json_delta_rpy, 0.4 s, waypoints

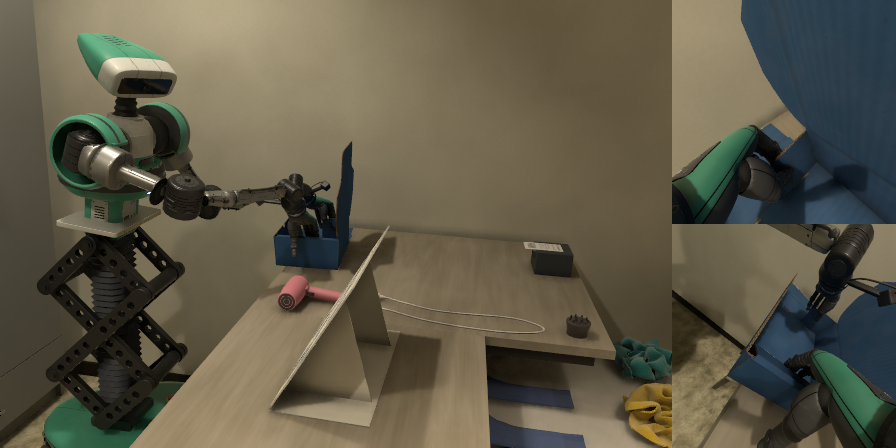R 533 109 862, 11 -5 -99, 3 100 -5, 96, tips 15 -12 123, 21 106 124, 4 107 125, -12 105 122, -28 103 103. L 575 396 854, 34 5 -94, -26 -96 -14, 0, tips 19 -44 121, 20 -57 126, 5 -52 124, -12 -47 122, -28 -49 109. Base. Camera 985 -1706 1462, -18 95 -27, 98 19 3

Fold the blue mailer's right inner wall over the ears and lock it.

{"right": {"position": {"x": 26.5, "y": 13.9, "z": -12.3}, "rotation": {"roll": -9.4, "pitch": -21.8, "yaw": 1.3}, "grip": 0.99, "thumb": {"thumb_x": 0.0, "thumb_y": 0.6, "thumb_z": 0.0}, "index": {"index_x": -0.1, "index_y": -0.7, "index_z": 0.1}, "middle": {"middle_x": 0.0, "middle_y": -0.4, "middle_z": -0.3}, "ring": {"ring_x": -0.5, "ring_y": 1.1, "ring_z": -0.5}, "little": {"little_x": -0.3, "little_y": 1.4, "little_z": -0.8}}, "left": {"position": {"x": 4.1, "y": -0.7, "z": -2.0}, "rotation": {"roll": -0.6, "pitch": 0.9, "yaw": 0.0}, "thumb": {"thumb_x": 0.8, "thumb_y": -25.9, "thumb_z": -14.5}, "index": {"index_x": 0.1, "index_y": 24.0, "index_z": -11.1}, "middle": {"middle_x": -0.6, "middle_y": 8.3, "middle_z": -3.8}, "ring": {"ring_x": 0.0, "ring_y": -0.8, "ring_z": 0.0}}}
